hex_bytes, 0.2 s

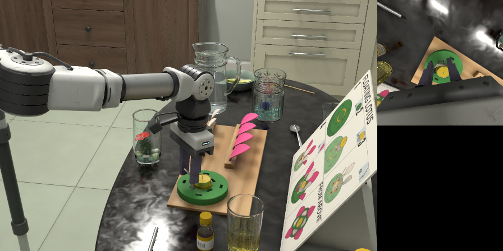R 3 673 1002, -5 100 -3, -52 0 85, 32. Camera 742, 0 48 88, 100 0 0

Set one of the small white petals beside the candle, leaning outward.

7FF802835800800800B81
